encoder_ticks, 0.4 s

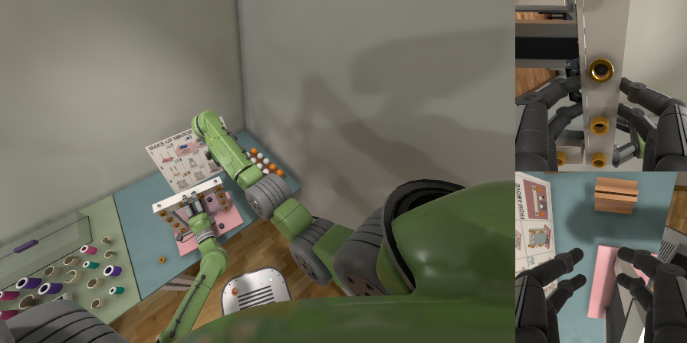R joints -24 21 55 28 127 130 -49, 590 -4 1039, 6 -10 -99, -91 -41 -2, 39, tips 19 -28 146, 18 27 147, -18 27 147, -18 -28 147. L joints -39 -38 16 108 71 62 77, 459 149 1046, 97 23 -1, 1 -1 100, 36, tips 18 25 145, 18 -27 145, -18 -27 145, -18 25 145. Torso joints 824. Base. Camera 103 -18 1660, 55 -16 -82, -27 -96 0
1778,2289,2676,2367,3488,3523,1490,39,19,-28,146,18,27,147,-18,27,147,-18,-28,147,1602,1619,2232,3271,2854,2750,2930,36,18,25,145,18,-27,145,-18,-27,145,-18,25,145,824,0,0,2048

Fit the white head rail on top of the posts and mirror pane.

1778,2291,2675,2367,3488,3522,1491,39,19,-28,146,18,27,147,-18,27,147,-18,-28,146,1604,1628,2222,3254,2843,2749,2951,22,18,-18,119,18,32,99,-18,31,100,-18,-32,101,824,0,0,2048
